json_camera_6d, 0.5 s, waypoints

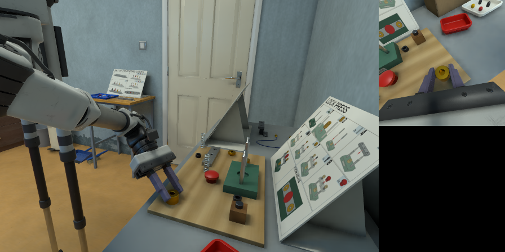R -43 169 515, 55 77 -32, -67 19 -71, 34. Base. Camera 352, 4 -95 -29
{"arm": {"position": [-0.043, 0.169, 0.515], "rotation": [0.489, -0.610, -0.623, -0.674, 0.190, -0.714], "gripper": 0.034}, "base": [0.000, 0.000, 0.000]}

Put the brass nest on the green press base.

{"arm": {"position": [-0.004, 0.124, 0.534], "rotation": [0.547, -0.628, -0.554, -0.557, 0.221, -0.801], "gripper": 0.028}, "base": [0.000, 0.000, 0.000]}
